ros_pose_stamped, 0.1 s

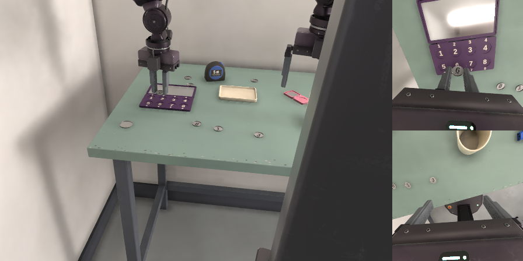R 374 41 176, 0 0 -100, 0 -100 0, 110. L 452 459 56, 0 -1 -100, 0 -100 1, 25. Base. Camera -336 87 469, 80 26 -54, 32 -95 3
right_pose: {position: {x: 0.3736, y: 0.0411, z: 0.1762}, orientation: {x: 1.000, y: 0.000, z: -0.001, w: 0.001}}
right_gripper: {position: 0.1100}
left_pose: {position: {x: 0.4517, y: 0.4590, z: 0.0556}, orientation: {x: 1.000, y: 0.000, z: -0.002, w: 0.003}}
left_gripper: {position: 0.0251}
base: {forward: 0.0000, left: 0.0000, turn_left: 0.000}

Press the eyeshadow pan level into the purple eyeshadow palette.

right_pose: {position: {x: 0.3737, y: 0.0411, z: 0.1763}, orientation: {x: 1.000, y: 0.000, z: 0.000, w: 0.001}}
left_pose: {position: {x: 0.4511, y: 0.4592, z: 0.0527}, orientation: {x: 1.000, y: 0.000, z: -0.002, w: 0.003}}
left_gripper: {position: 0.0203}
